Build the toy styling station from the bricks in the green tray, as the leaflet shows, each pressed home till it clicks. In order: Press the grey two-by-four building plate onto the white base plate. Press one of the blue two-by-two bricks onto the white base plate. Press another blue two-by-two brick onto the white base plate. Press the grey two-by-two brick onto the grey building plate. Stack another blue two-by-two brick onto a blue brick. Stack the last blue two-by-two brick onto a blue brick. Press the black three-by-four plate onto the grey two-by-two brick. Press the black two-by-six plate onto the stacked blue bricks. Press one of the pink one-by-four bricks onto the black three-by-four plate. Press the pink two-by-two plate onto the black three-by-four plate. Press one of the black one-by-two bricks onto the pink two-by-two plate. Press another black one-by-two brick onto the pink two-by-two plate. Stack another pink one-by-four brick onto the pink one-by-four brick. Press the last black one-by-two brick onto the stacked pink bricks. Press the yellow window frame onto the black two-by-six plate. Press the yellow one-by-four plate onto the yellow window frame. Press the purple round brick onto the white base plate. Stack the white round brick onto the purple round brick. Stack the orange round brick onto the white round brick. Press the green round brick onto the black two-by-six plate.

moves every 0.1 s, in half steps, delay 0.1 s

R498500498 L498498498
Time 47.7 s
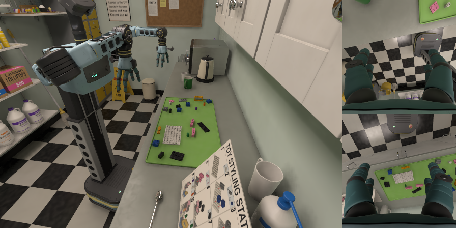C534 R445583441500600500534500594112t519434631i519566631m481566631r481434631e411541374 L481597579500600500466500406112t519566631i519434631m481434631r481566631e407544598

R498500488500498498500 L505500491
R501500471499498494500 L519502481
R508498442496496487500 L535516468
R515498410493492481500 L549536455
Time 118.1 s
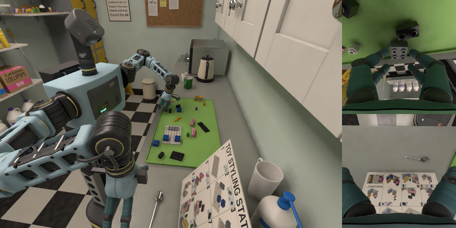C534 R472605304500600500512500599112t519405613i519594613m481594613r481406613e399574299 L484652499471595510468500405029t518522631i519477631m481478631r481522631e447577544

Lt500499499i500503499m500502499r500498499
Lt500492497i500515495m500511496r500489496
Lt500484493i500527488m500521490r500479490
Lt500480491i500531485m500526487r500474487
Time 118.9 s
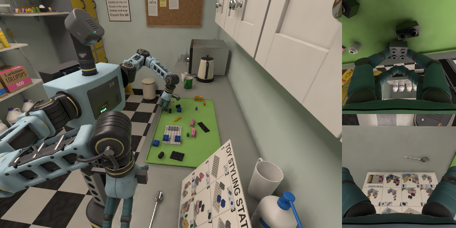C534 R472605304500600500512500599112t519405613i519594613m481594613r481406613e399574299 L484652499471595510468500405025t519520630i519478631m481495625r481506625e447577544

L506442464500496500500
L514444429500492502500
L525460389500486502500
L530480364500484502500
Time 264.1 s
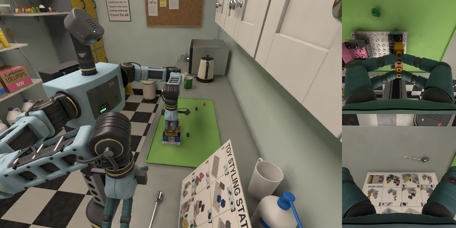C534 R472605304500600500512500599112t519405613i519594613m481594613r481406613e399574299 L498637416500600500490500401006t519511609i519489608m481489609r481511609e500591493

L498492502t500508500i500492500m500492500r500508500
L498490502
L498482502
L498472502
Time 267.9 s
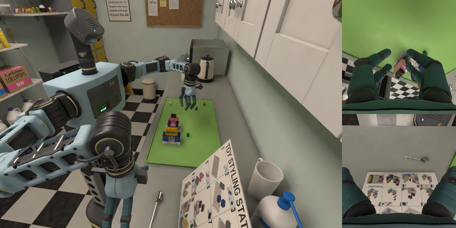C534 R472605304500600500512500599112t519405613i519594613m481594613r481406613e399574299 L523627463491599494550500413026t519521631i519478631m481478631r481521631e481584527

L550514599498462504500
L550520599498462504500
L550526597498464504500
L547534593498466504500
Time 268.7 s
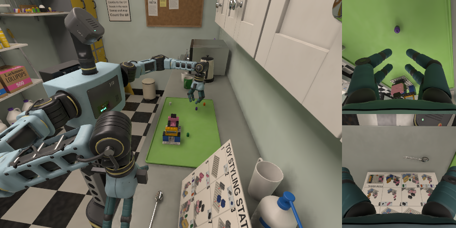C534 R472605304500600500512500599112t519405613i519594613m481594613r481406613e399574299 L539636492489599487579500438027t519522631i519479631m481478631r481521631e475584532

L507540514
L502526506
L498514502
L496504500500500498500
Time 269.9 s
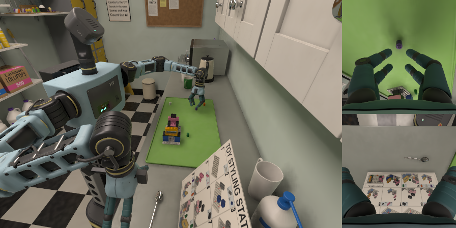C534 R472605304500600500512500599112t519405613i519594613m481594613r481406613e399574299 L541647496490598486582500443027t519522631i519479631m481478631r481521631e475586532

L498530502
L498518500
hold
hold
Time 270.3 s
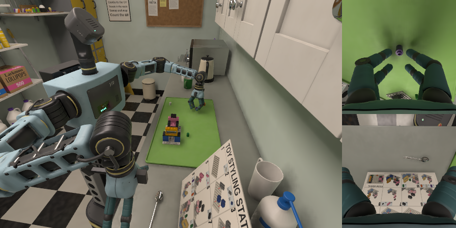C534 R472605304500600500512500599112t519405613i519594613m481594613r481406613e399574299 L541652496490598486582500443027t519522631i519479631m481478631r481521631e476587532

hold
hold
Lt500495500i500505500m500506500r500495500
hold
Lt500495500i500505500m500506500r500495500
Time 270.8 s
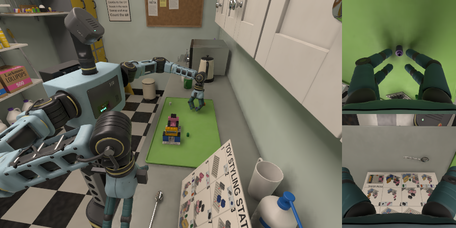C534 R472605304500600500512500599112t519405613i519594613m481594613r481406613e399574299 L541653496490599486582500443023t519520631i519480631m481480631r481520631e476587532

Lt500495500i500505500m500506500r500495500
Lt500495500i500505500m500506500r500495500
Lt500495500i500505500m500506500r500495500
Lt500500499i500501500m500506500r500495500
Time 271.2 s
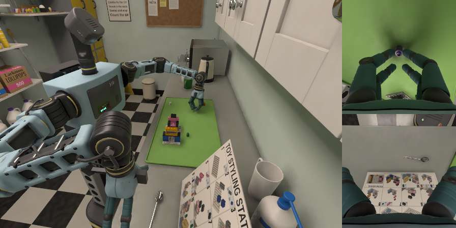C534 R472605304500600500512500599112t519405613i519594613m481594613r481406613e399574299 L541652496490599486582500443013t519514632i519485632m481488631r481513631e476587532

Lm500506500r500495500
Lt500500499m500506499r500495500
Lm500505500r500495500
Lt500501500r500495500
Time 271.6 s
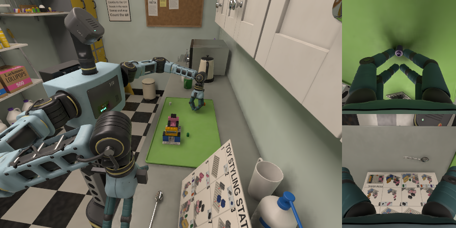C534 R472605304500600500512500599112t519405613i519594613m481594613r481406613e399574299 L541652496490599486582500443014t519515631i519485632m481494631r481509631e476587532

Lt500494498i500512495m500510495r500490495
Lt500487495i500523490m500520488r500481489
Lt500481491i500529484m500527481r500474482
L498488500i500527485r500475483
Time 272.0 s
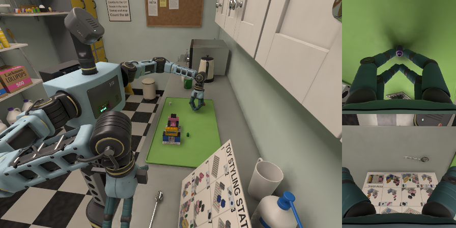C534 R472605304500600500512500599112t519405613i519594613m481594613r481406613e399574299 L541652496490599486582500443010t519514630i519488631m481496631r481506630e476587532

L498472500i500527485m500526483r500475484
L490444491500502500500
L479414479500506500500
L459398455500512500500
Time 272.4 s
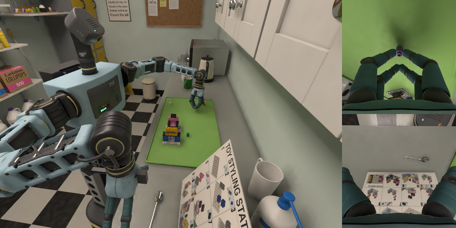C534 R472605304500600500512500599112t519405613i519594613m481594613r481406613e399574299 L540645495490599486581500442009t519513630i519488631m481496630r481506630e475585532

L436394428500520500500
L415408405500526502500
L400426388500532502500
L393446378500534502500
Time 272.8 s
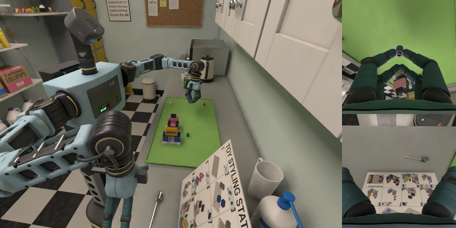C534 R472605304500600500512500599112t519405613i519594613m481594613r481406613e399574299 L528629481489599488573500432009t519513630i519488631m481496630r481506630e473583534

L389462373498536502500e527498482
L387474371498536504500e540498472
L385484371498536504500
L383492369500536504500
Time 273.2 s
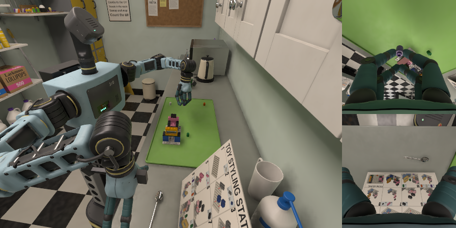C534 R472605304500600500512500599112t519405613i519594613m481594613r481406613e399574299 L512624462487599490560500420009t519513630i519488631m481496630r481506630e476582531

L383500369500536502500
L389520375498534502500
L398552388498532502500
L421584413498524502500
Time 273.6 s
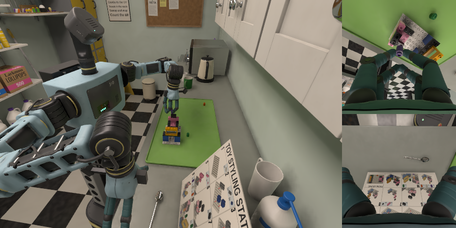C534 R472605304500600500512500599112t519405613i519594613m481594613r481406613e399574299 L492626438485599494540501408009t519513630i519488631m481496630r481506630e490586516

L451610449
L477610479496506502500
L492594498
L496562504
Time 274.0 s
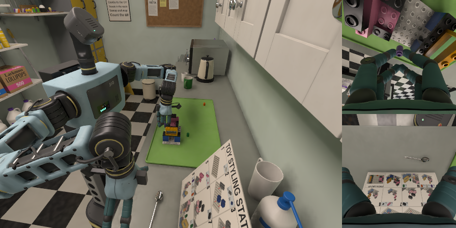C534 R472605304500600500512500599112t519405613i519594613m481594613r481406613e399574299 L486644431483598495534500406009t519513630i519488631m481496630r481506630e492593511

L498532504
L498512502
hold
hold
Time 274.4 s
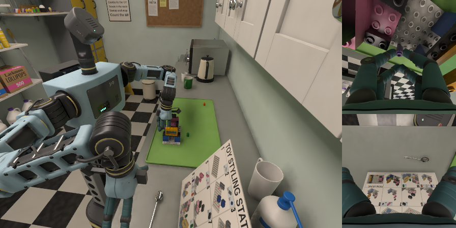C534 R472605304500600500512500599112t519405613i519594613m481594613r481406613e399574299 L485648432483598494534500406009t519513630i519488631m481496630r481506630e492595512

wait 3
L500504502
L502508504
L502510504
L500508504
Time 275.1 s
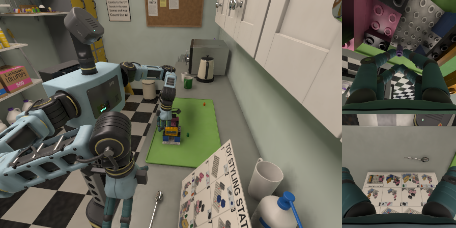C534 R472605304500600500512500599112t519405613i519594613m481594613r481406613e399574299 L486649432483598494534500406009t519513630i519488631m481496630r481506630e492595512

L498506502
L496506500
L496506500
L498506502
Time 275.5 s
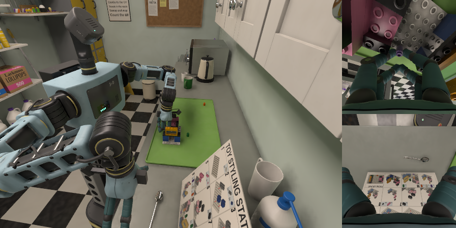C534 R472605304500600500512500599112t519405613i519594613m481594613r481406613e399574299 L486650432484598494534500406009t519513630i519488631m481496630r481506630e491596512

hold
L500506504
hold
hold
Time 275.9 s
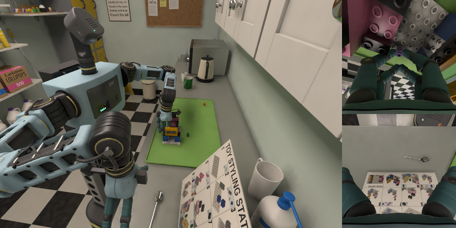C534 R472605304500600500512500599112t519405613i519594613m481594613r481406613e399574299 L486651432484598494534500406009t519513630i519488631m481496630r481506630e491596512

hold
L498502502
hold
hold
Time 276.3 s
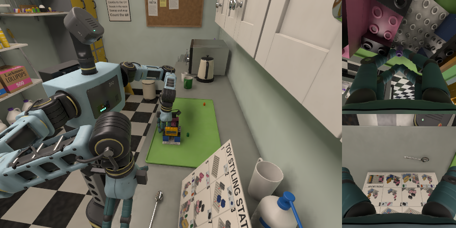C534 R472605304500600500512500599112t519405613i519594613m481594613r481406613e399574299 L486651432484598494534499406009t519513630i519488631m481496630r481506630e491596512

L498506502502500500500
L498508502504500500500
hold
hold
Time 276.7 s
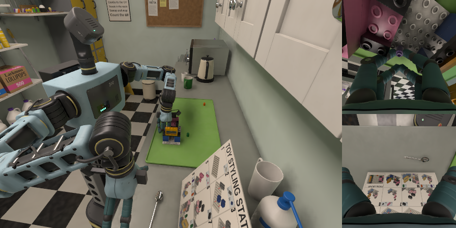C534 R472605304500600500512500599112t519405613i519594613m481594613r481406613e399574299 L486651432484599495534501406009t519513630i519488631m481496630r481506630e492596511

hold
L500506502502500502500
L500508502504500502500
hold
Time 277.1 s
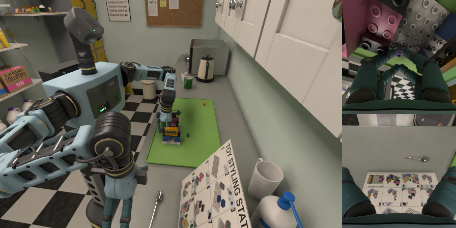C534 R472605304500600500512500599112t519405613i519594613m481594613r481406613e399574299 L486651432484599496534502406009t519513630i519488631m481496630r481506630e492596511

hold
hold
L498504504t500491497i500514494m500514493r500486493
L498502504t500499500i500499500m500501500r500501500
Lt500502500i500498500m500498500r500502500
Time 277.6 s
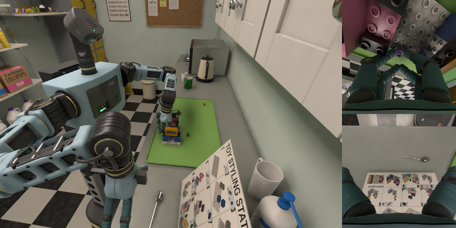C534 R472605304500600500512500599112t519405613i519594613m481594613r481406613e399574299 L486651432484599497534503406011t519514630i519488631m481496631r481507631e492596510

L498498502t500504500i500496500m500496500r500504500
L498478502t500504500i500496500m500495500r500504500
L498452502e506478498
L500418502t500502500i500498500m500498500r500502500e508466500
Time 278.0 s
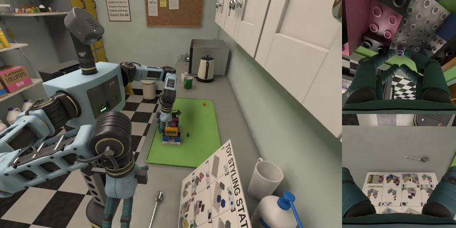C534 R472605304500600500512500599112t519405613i519594613m481594613r481406613e399574299 L486650432483599497534503406018t519518630i519484631m481492631r481511631e492596510

L499398514500504500500t500499500i500499500m500491500r500506500e506454504
L503410554500516502500i500499500r500506500
L506438605500532502500t500499501
L510470643500544502500m500496500r500503500
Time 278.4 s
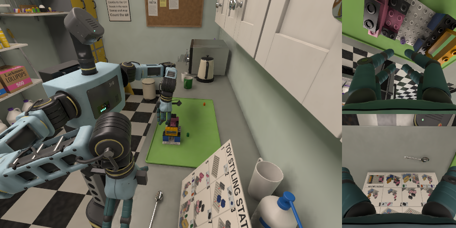C534 R472605304500600500512500599112t519405613i519594613m481594613r481406613e399574299 L486634439483599498527502404020t519518630i519482631m481484631r481517631e490588517

L511488659500548500500r500502500
L508498663500550500500
L509500661500550500500
L511500661500552500500
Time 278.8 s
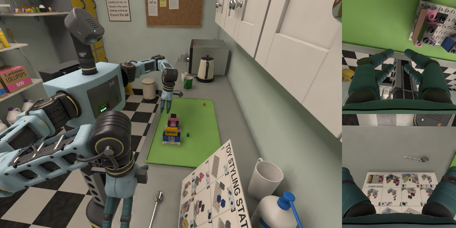C534 R472605304500600500512500599112t519405613i519594613m481594613r481406613e399574299 L488633462483599500503501400020t519518631i519482631m481482631r481518631e475583532

L511498661502552500500
L510498663502552500500
L508500663502550502500e376466527
L508506663502550502500e389476516
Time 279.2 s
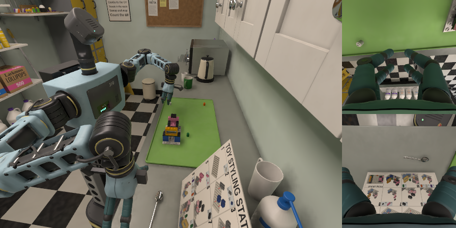C534 R472605304500600500512500599112t519405613i519594613m481594613r481406613e399574299 L490633489484599505473500404020t519518631i519482631m481482631r481519631e451576543

L509514659500548500500
L508534639502544500500
L504548610502534500500
L502556570502522500500
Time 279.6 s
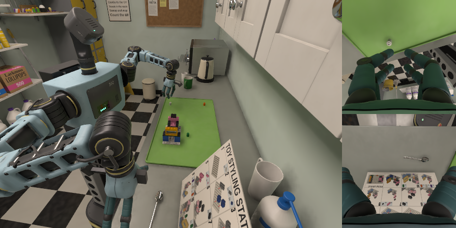C534 R472605304500600500512500599112t519405613i519594613m481594613r481406613e399574299 L492636514485599508449499414020t519518631i519482631m481482631r481519631e434572545

L500552536
L499534512
L498516502502502498500
hold
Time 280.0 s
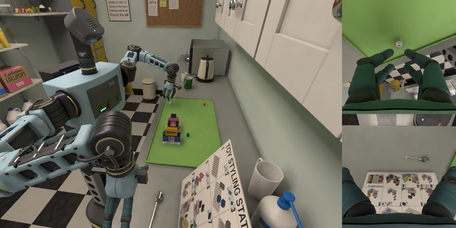C534 R472605304500600500512500599112t519405613i519594613m481594613r481406613e399574299 L493644520485598509443499418020t519518631i519482631m481482631r481519631e432570545

hold
hold
L496508500t500504500i500496500m500497500r500503500
L496518500
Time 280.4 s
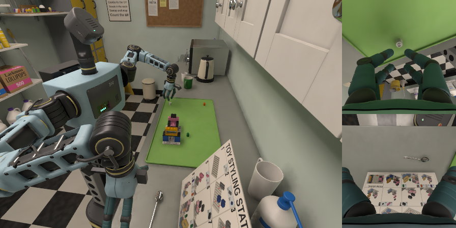C534 R472605304500600500512500599112t519405613i519594613m481594613r481406613e399574299 L492644520486599510443500418020t519518631i519482631m481482631r481519631e432570545

L496532500t500503500i500497500m500497500
L498540502
L498538502
L498530502
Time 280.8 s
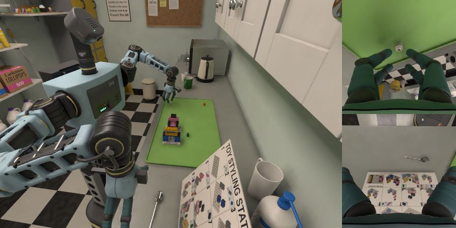C534 R472605304500600500512500599112t519405613i519594613m481594613r481406613e399574299 L492650520486598510443500418027t519522631i519479631m481479631r481521631e434570545

L498518500
hold
hold
hold
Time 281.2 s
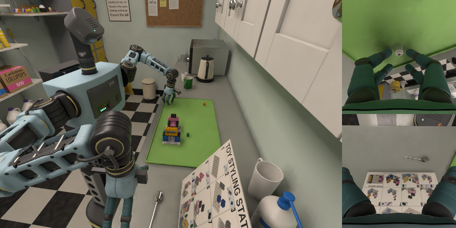C534 R472605304500600500512500599112t519405613i519594613m481594613r481406613e399574299 L492653520486599510442500418027t519522631i519479631m481479631r481522631e435571545

Lt500495500i500505500m500505500r500495500
hold
Lt500495500m500505500
Lt500495500i500505500m500505500r500495500
Lt500495500i500505500m500505500r500495500
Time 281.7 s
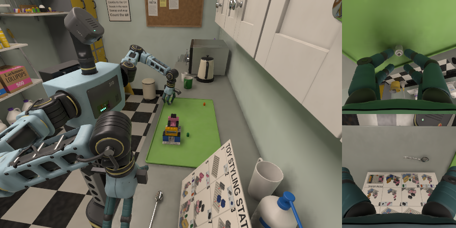C534 R472605304500600500512500599112t519405613i519594613m481594613r481406613e399574299 L492653520486599510442500418018t519517631i519483631m481483631r481517631e435571545

Lt500495500i500505500m500505500r500495500
Lt500499500i500499500m500505500r500495500
Li500499500m500505500r500495500
Lm500505500r500495500
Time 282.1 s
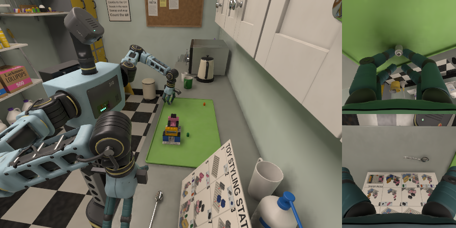C534 R472605304500600500512500599112t519405613i519594613m481594613r481406613e399574299 L492653520486599510442500418013t519514632i519485632m481488631r481512631e435571545

Lm500505500r500495500
Lm500505500r500495500
Lt500495498i500507498m500505498r500495498
Lt500488495i500518493m500515492r500486492
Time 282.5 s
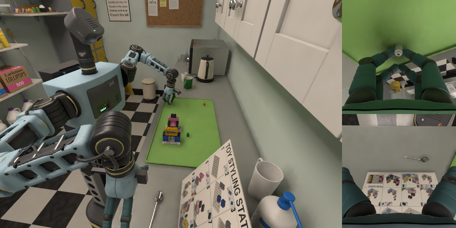C534 R472605304500600500512500599112t519405613i519594613m481594613r481406613e399574299 L492653520486599510442500418014t519514632i519484632m481493632r481507631e435571545

Lt500482491i500527486m500524484r500477485
L498496500t500481490i500529484m500525483r500475483
L498480500t500482491m500525484r500476484e496506500
L498458494500498500500e486502501
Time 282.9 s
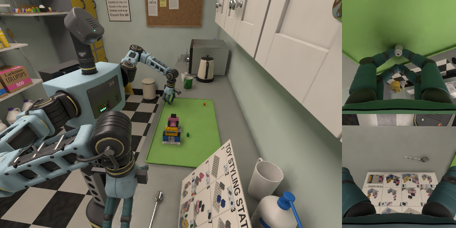C534 R472605304500600500512500599112t519405613i519594613m481594613r481406613e399574299 L492653520486599510442500418009t519511630i519486631m481495630r481505630e435571545

L496428474500492500500e486504501
L493408448500486500500e500506500
L491404407500476500500e524512501
L489414373500468502500
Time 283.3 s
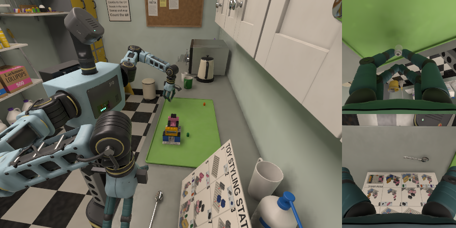C534 R472605304500600500512500599112t519405613i519594613m481594613r481406613e399574299 L492641515486599509447500415009t519511630i519486631m481495630r481505630e434572545

L487436347500460502500
L486454335500458502500
L484472329500456502500
L482482327498454502500
